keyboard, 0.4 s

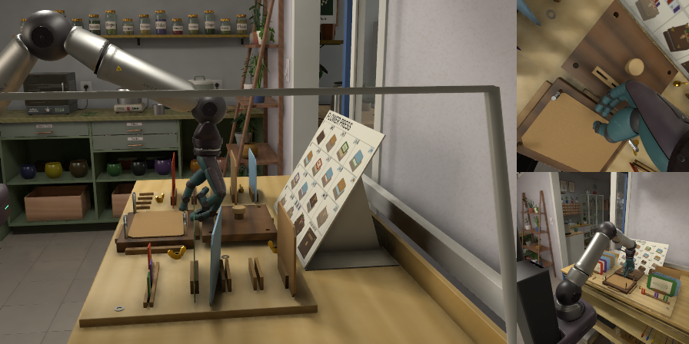R -158 357 1161, -65 76 -9, 75 65 11, 15, tips 15 33 124, 24 64 126, 7 63 126, -10 42 58, -22 40 52. Base. Camera 427, 0 23 97, 100 1 0

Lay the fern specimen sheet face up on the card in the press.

> d3 r38 i1 l8 thumb 0 2 0 index 1 -2 0 middle 0 -3 0 ring 0 1 6 little -1 -1 3
